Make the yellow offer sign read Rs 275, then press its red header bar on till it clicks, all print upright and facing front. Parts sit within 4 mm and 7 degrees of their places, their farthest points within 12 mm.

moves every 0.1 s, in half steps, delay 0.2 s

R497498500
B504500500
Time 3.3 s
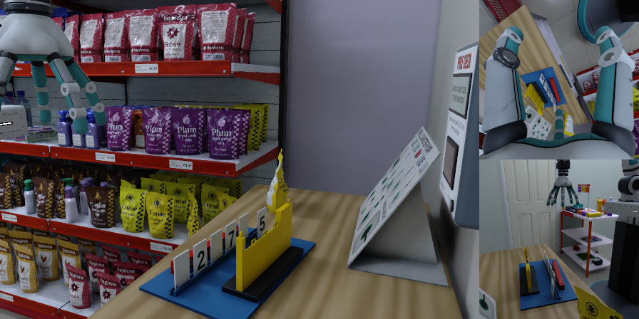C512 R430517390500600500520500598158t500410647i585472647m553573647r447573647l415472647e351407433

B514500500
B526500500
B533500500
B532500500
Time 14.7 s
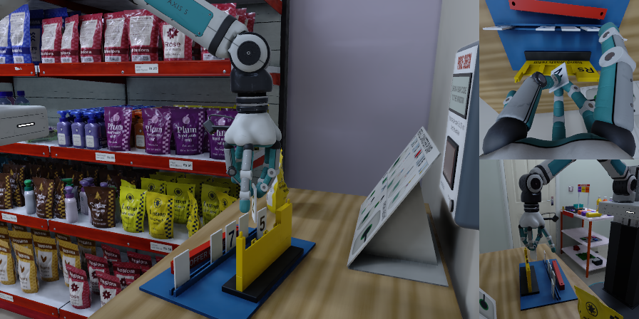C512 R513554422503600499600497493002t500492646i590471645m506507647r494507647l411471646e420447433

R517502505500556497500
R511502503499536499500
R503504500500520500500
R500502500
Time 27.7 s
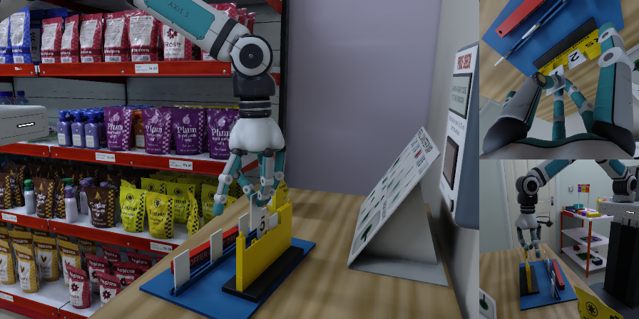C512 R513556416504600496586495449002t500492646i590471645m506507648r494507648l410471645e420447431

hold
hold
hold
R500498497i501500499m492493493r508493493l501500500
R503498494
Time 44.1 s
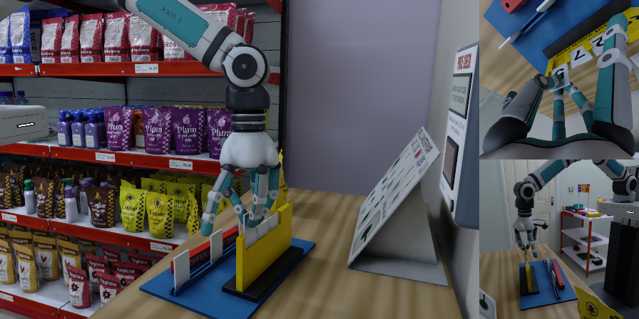C512 R509560403502600492588495453002t500493647i599468641m507508648r494507649l410471645e420449426

hold
R497502500
R497508500
R499522499
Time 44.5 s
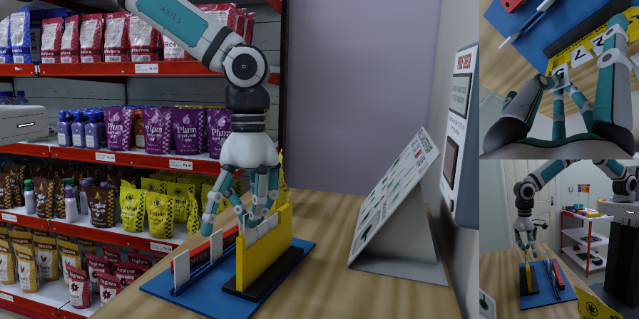C512 R509560403502600492588495453002t500493647i599468641m507508648r494507649l410471645e420449426

R499532499
R499534499
R499528499t500507496m496496497r507490493
R497518500t500502499m499499499r502497498
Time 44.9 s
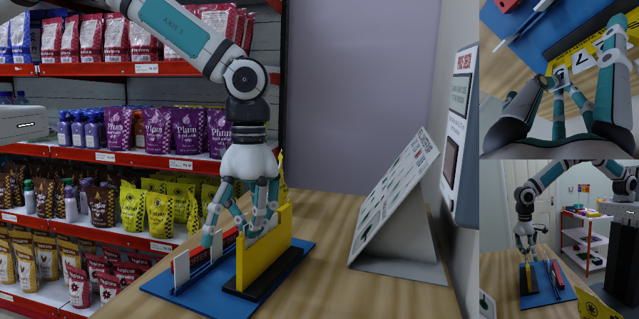C512 R509566403501600492588495453002t500493647i599468641m507508648r494507649l410471645e422451426

R497506500t500499500m500501500r500500499
Rr499501499
Rt500499500m500501500
Rm501501499r500501499
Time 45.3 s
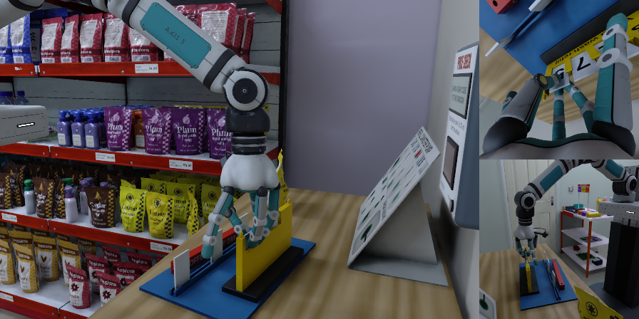C512 R509570403502600492588495453005t500491648i599468641m507509648r493508649l410471645e423454426

Rt500497500m502502500r499502500
Rt500493499i505498497m503504499r497505499l492497496
Rt500491499i509497493m504506500r496506499l487496493
R499494499i509497493l487496492
R499490499i508497493m501503500l488496491
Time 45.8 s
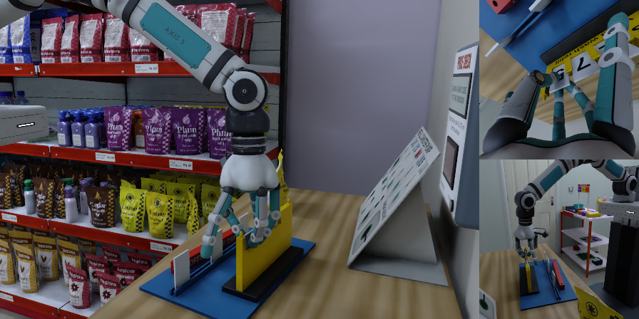C512 R509570403502600492588495453013t500486647i601468639m509512647r491511648l406470643e423454426

R497474500500498500500i506498495r499502500l489496491
R496456501500496500500m500500499
R494444506501486499500t500497500m502502500r498503500l495498496
R492442511501472501500t500493500i503499497m504505500r496506500
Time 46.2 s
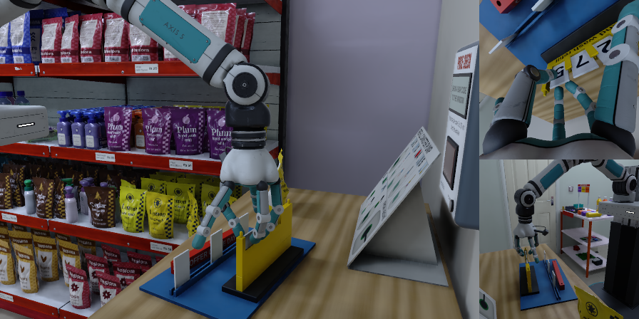C512 R509566403502600492589495454022t500481647i609465633m511516647r489515647l391465632e422452426

R489456520503454503500t500493500i503499497m504506500
R486474528501436504500
R483492534501422504500
R482502538503414506500
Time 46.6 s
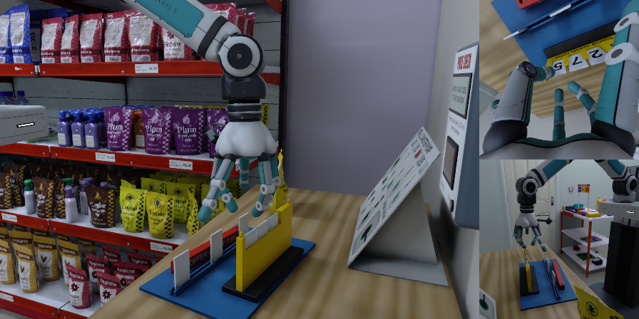C512 R508556407503600494598496479034t500475647i611464631m515520646r485520647l387463629e418445427

R482508541501410507500
R482508541500408506500
R482508541499408504500
R479508541497408506500
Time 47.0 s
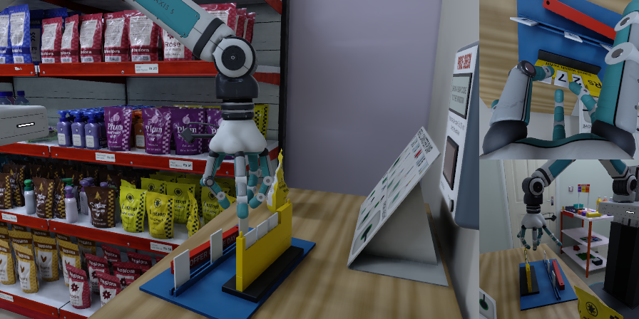C512 R504557416502600496590500544037t500474647i611464631m516522646r485521647l388463630e416442431

R481508540496410504500
R482508541496410504500
R481506543496408504500
R482506541496408501500
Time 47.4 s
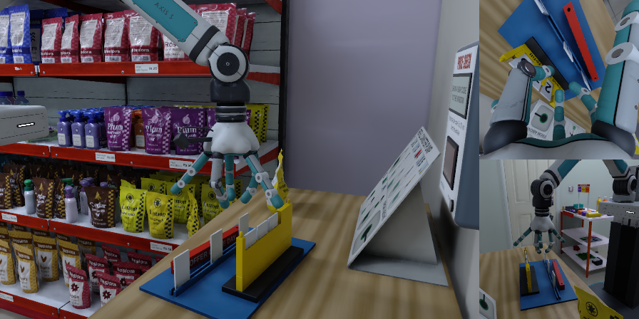C512 R500559425501600495541504591037t500474647i611464631m516522646r485521647l388463630e415439435

R481508540496410501500
R481508540494410500500
R482510538494412500500
R481514537494418500500
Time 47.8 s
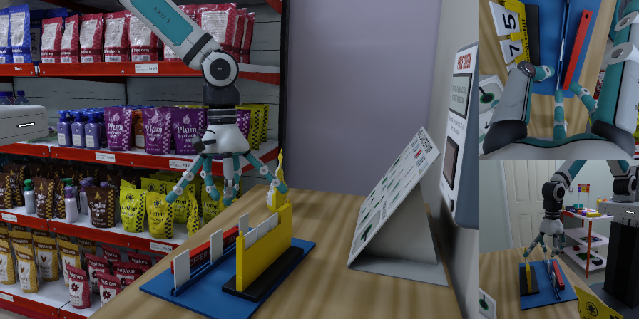C512 R497561434504600493472508596037t500474647i611464631m516522647r485521647l388463630e414437440

R485524530496434499500
R489534523499450499500
R492548511499470499500
R494556503500486500500
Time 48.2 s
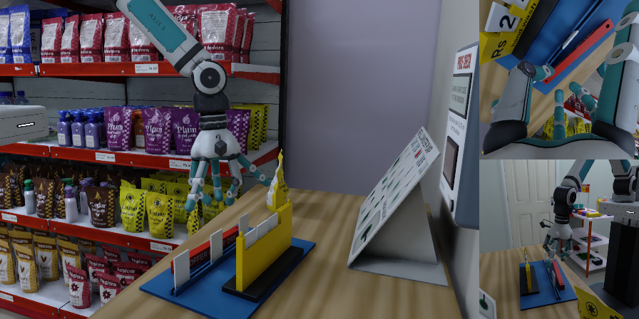C512 R494566442509599492425512565037t500474647i611464631m516522647r485521647l388463630e412435444

R497552500
R499542499501498499500
R497526500
R497510500
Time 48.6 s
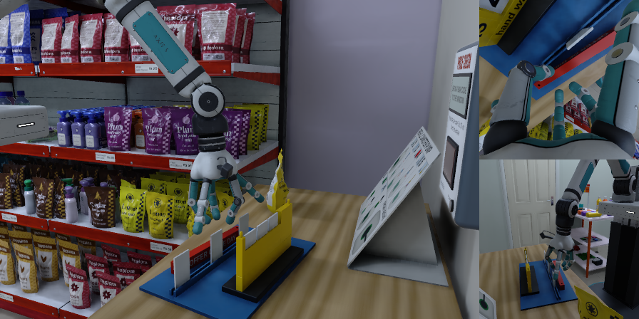C512 R494577443509599493419512557037t500474647i611464631m516522646r485521647l388463630e416440445

R497502497
R497500497
hold
hold
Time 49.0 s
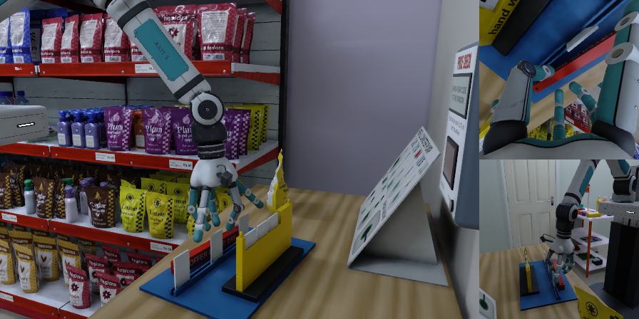C512 R493580443510599493418512557037t500474647i611464631m516522646r485521647l388463630e418443445

R499500499
R499504499
R499514499
R499524499
R500528500499502499500
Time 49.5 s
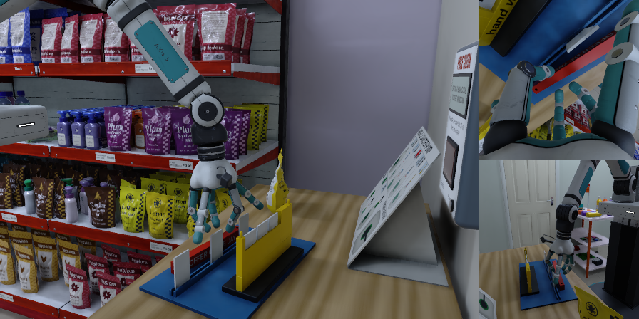C512 R493581443510599493419512557037t500474647i611464631m516522647r485521647l388463630e418443445

R497526500t500502500i502499498m499499500r502498499
R497518500t500505500m497496500r504495499
R499508499
R499502499t500505500m497496500r503496500
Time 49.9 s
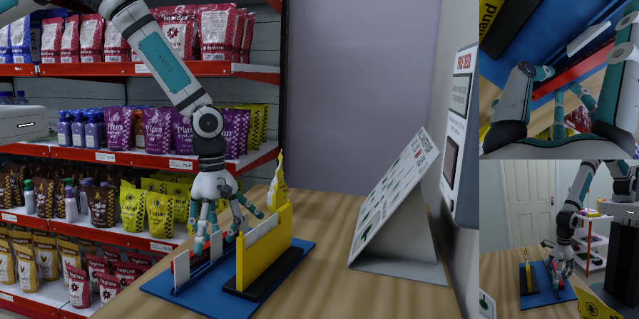C512 R494588443510599493419513557035t500475647i612464630m515521647r486520647l388463630e421447445

Rt500505500m497496500r502496500
Rt500505500m497496500r502496500
Rt500505500m497496500r503496500
Rt500499500m497495500r500500499
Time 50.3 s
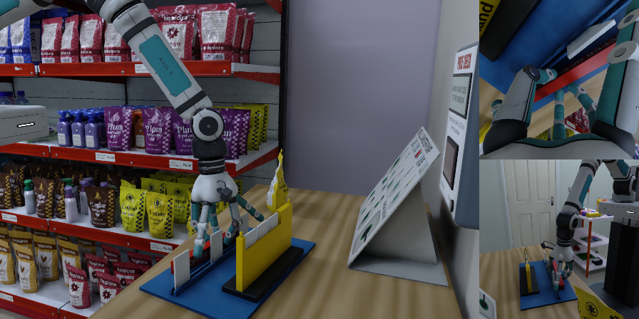C512 R494588443510599493419513557023t500481647i613463629m512517647r489515647l388463630e421448445

Rt500504498m498497498r502497498
R496496499t500512493i498501502m495492494r506491494l502501502
R497492500t500520489i495502505m492488491r509487492l505502505
R499480499t500520488i492503507m491486491r509486491l506502505
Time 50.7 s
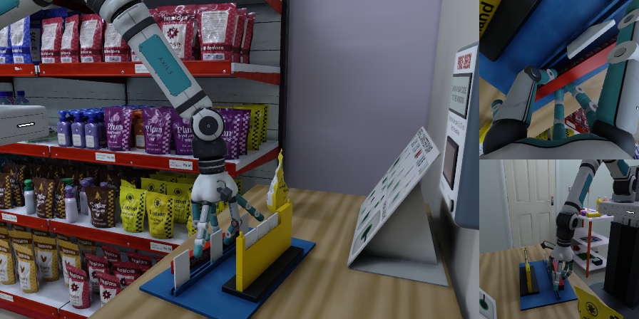C512 R494588443510599493419513557019t500481647i613463629m510514647r490514646l388463630e421448445

R499466499i492502506l506502505
R497444497i493502505m492486491l506502505
R499426499i494502504l506502505
R499426499i494502504r507485491l506502505
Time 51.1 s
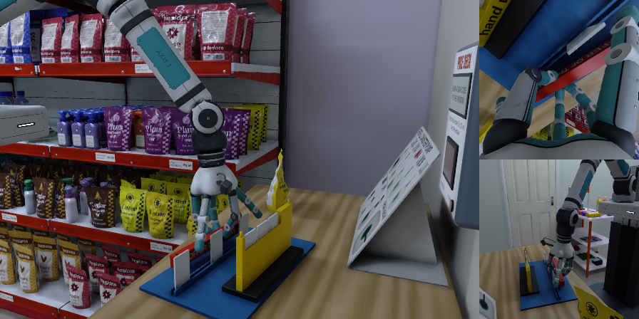C512 R494583443510599493419513557017t500484646i604466637m509514646r492514646l394466635e420445445

R497440500i494502504l504501503
R499460499i493502504
R499480499
R499492499
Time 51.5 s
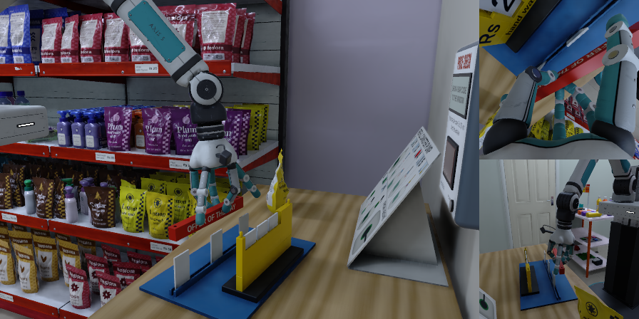C512 R493569443511599493419513557017t500484646i597468641m509514646r491514646l400468640e414437445

Ri496501502m493486491
hold
hold
R497496497500502500500i498501501r507485491
R499492496500506500500
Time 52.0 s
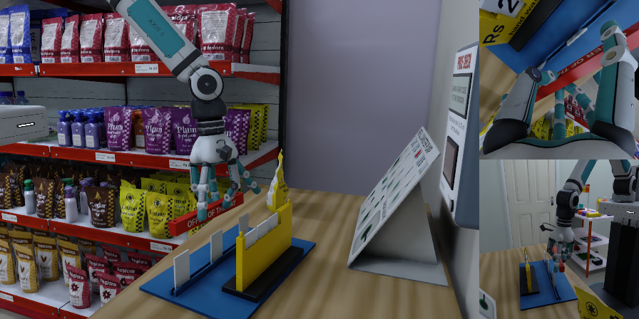C512 R494568443510599493419513557017t500484646i591470644m509514646r491514646l400468640e413435445

R503484491500518500500
R507480487500532500500
R512478479500552500500
R514478472501570501500m494485491r506485491
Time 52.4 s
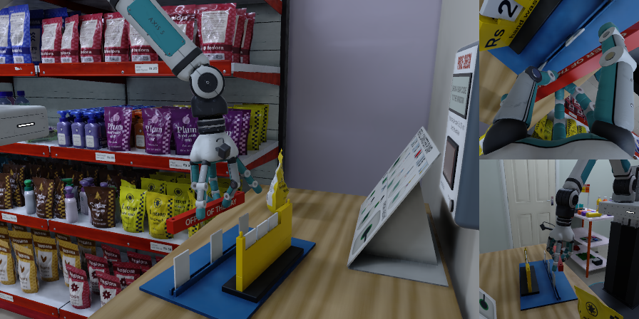C512 R494566443510599492423513563017t500484646i590471645m509514646r491514646l400468640e412435445

R517480466501582501500
R518482464500590500500
R521482464500592500500
R521484464500592500500
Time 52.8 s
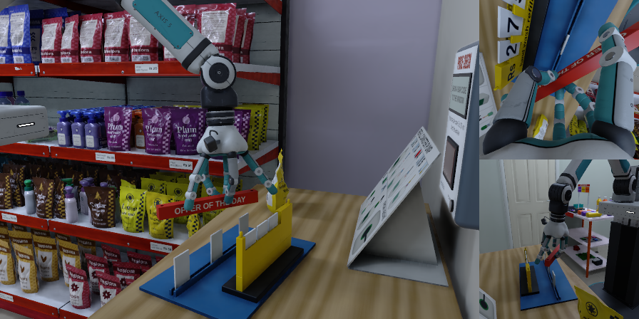C512 R497562437504599489462512592017t500483646i590471645m509514646r491513646l400467640e414437443

R522484463500592500500
R519484463501592501500
R519482463501592499500
R519482463501592499500
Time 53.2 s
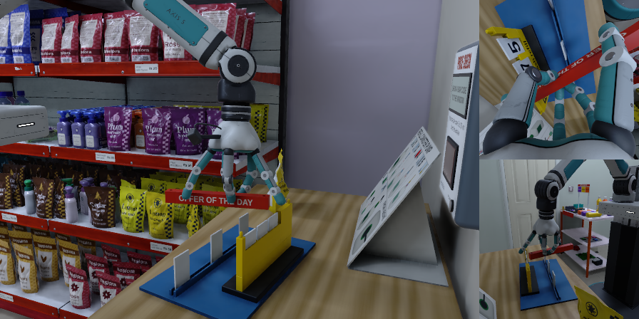C512 R502559429496599489531512594017t500483646i590471645m509514646r491513646l400467640e418443439

R519482463501592499500
R519484463501592499500m495485491r505484491
R519484463501594499500
R519484463500592500500
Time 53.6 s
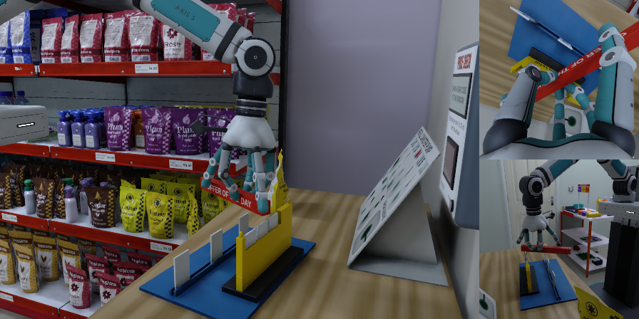C512 R507555422490599495585511552017t500483646i590471645m509514646r491513646l400467640e421448434

R518486464500586500500
R515494467501580499500
R511502474500564497500
R507510482500544497500
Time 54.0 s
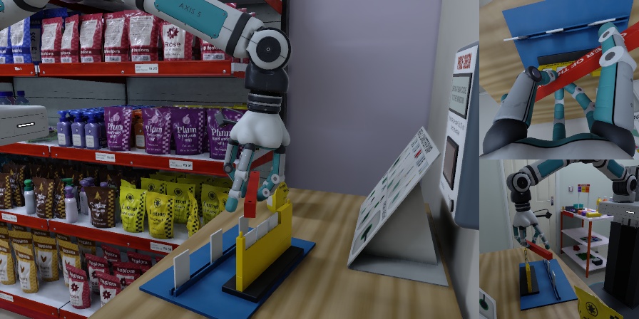C512 R512552414490599502598511485017t500483646i590471645m509514646r491513646l400467640e424454429

R503510489501524499500
R500510494500510500500
R499506499500504500500
R497502500
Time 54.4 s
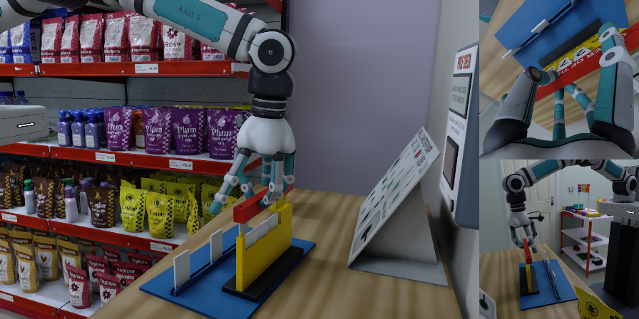C512 R514554410492599506587510451017t500483646i590471645m509514646r491513646l400467640e424457425

hold
hold
hold
R499500499
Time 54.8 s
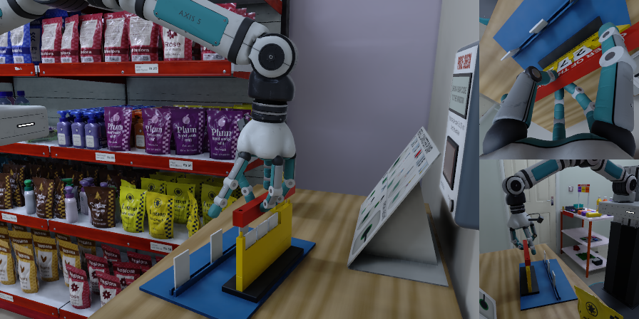C512 R514556410492599506586510450017t500483646i590471645m509514646r491513646l400467640e425458425

R499502499
R499506499500500503500
R499510499
R499514499m496484491r504483491
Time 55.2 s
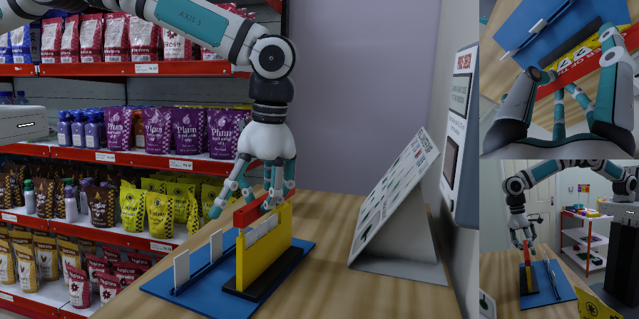C512 R514556410492599506586510450017t500483646i590471645m509514646r491513646l400467640e425459425

R499514499
R499510499
R497506500
R496502499
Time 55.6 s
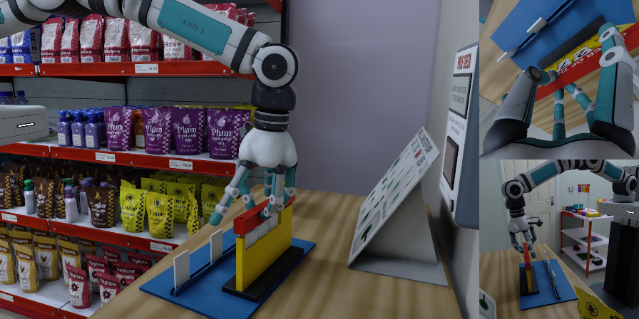C512 R514560410491599506586511450017t500483646i590471645m509513646r491513646l400467640e426462425

hold
hold
hold
R499502499t500510495m498492496r502492496
R499506499t500499500m500499500r500499500
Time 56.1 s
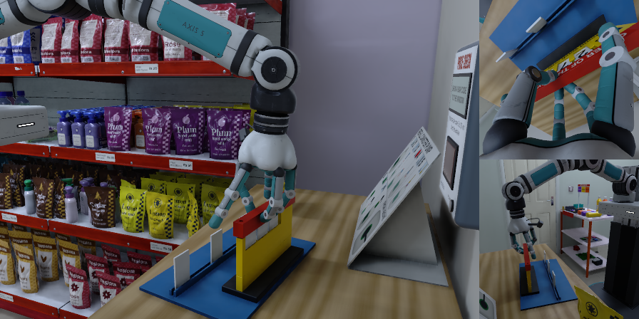C512 R514560410491599506586511450017t500483646i590471645m509513646r491513646l400467640e426462425

R497502500m500501500r500501500
R497496500m501501500r499501500
R499486504t500500499
R502476510499500496500m501501500r499501500
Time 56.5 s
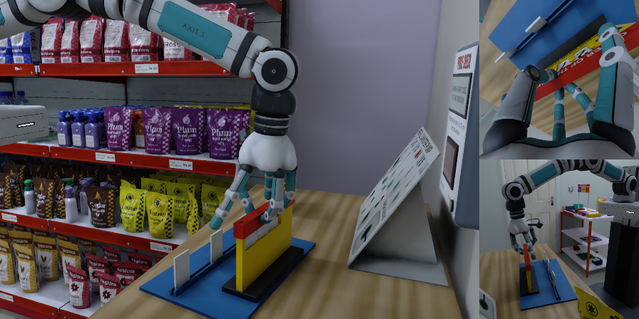C512 R514561410491599506586511450020t500481647i590471645m509514646r491514646l400467640e426462425

R506472517496500493500t500497500m503502500r498502500
R509472523494500492500t500499500i523492484m500499500r500499500l487496489
R510478524494502492500m498496500r502497500
R512482522496502493500
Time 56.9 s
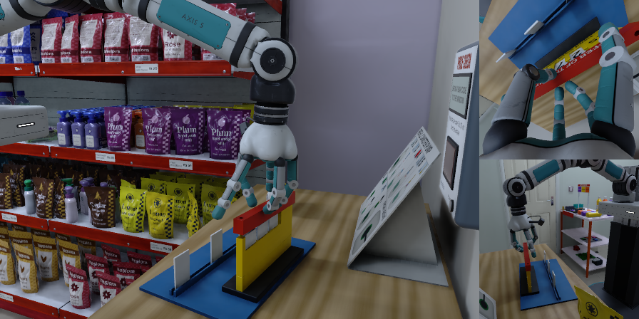C512 R516556413495600504586506450024t500479647i595469643m511516646r489516646l398467639e425457428

R506490517497500494500i507498494m497496500r502497500
R504494510497500494500m497496500r502497500
R501498504m497496500r502497500
Rm497496500r503496500
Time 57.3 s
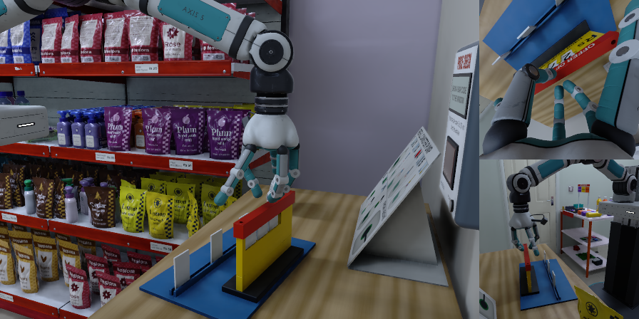C512 R518554417499600501586501449018t500479647i613463629m508512647r491512646l391464632e424455430

R497502500m497496500r503496500
R496502499m496495501r503496500
R496504499m495494502r504496500
R497508497r505494502
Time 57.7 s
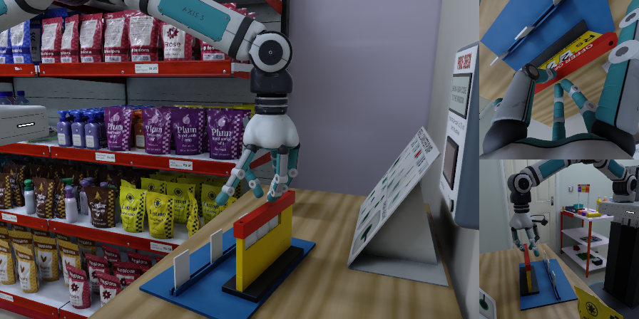C512 R519554418500600500586500449012t500479647i613463629m506508648r493509647l390464632e424455431

R499512499t500505498m494494496r506494498
R499514499t500514493i497501503m489487491r510489489l499500499
R497522500t500502500i499500500m496499499r505497498l497499497
R494530500t500500503
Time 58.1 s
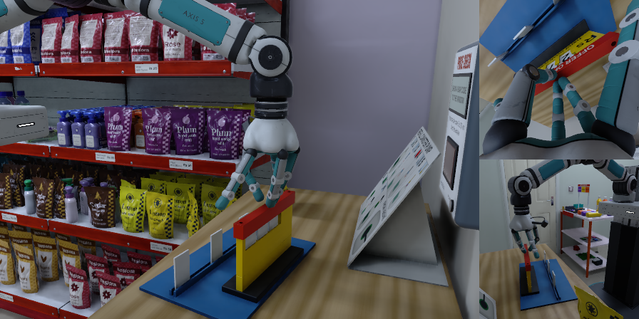C512 R519556417500600500586500449004t500482645i613463629m505502649r494504649l390464632e424456431

R492540500t500499503i501500499m498505502r504502502
R493552501t500503501m498505501
R492556503t500506500r501504502
R490556504t500504498m497506501r501505501
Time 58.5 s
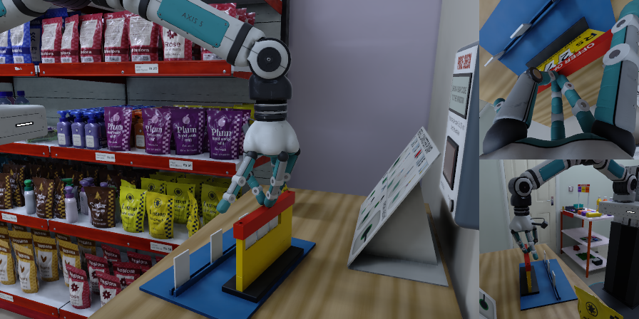C512 R519557417502600500586498449003t500484647i609464632m506496647r495497647l390464632e425457430

Rt500512493i501500499m491499497r506498497l499500499
Rt500520486i498501502m486491491r512491490l502501501
Rt500525483i495502504m483488487r515487487l505501504
Ri494502505l505501504
